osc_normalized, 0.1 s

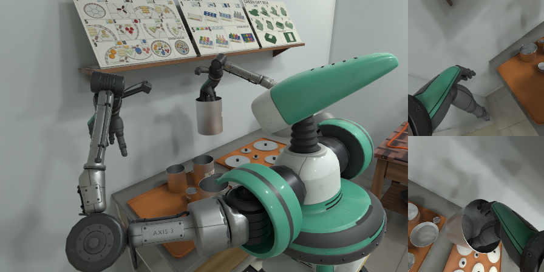R 642 -187 371, -12 1 -99, 99 -11 -12, 88, tips 10 9 127, 21 113 121, 3 111 127, -13 105 119, -19 34 62. L 445 344 394, 0 0 -100, -100 0 0, 96, tips 15 12 123, 21 -106 124, 4 -106 125, -13 -107 122, -28 -104 102. Base. Camera -223 537 664, 73 -57 -37, -64 -77 -7

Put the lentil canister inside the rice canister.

[0.000, 0.000, 0.000, 0.000, 0.000, 0.000, -1.00, 0.000, 0.000, 0.000, 0.000, 0.000, 0.000, 0.000, 0.000, 0.000, 0.000, 0.000, 0.000, 0.000, 0.000, 0.000, 0.000, 0.000, 0.000, 0.000, 0.000, 0.000, -1.00, 0.000, 0.000, 0.000, 0.000, 0.000, 0.000, 0.000, 0.000, 0.000, 0.000, 0.000, 0.000, 0.000, 0.000, 0.000, 0.001, -0.149, -0.001]
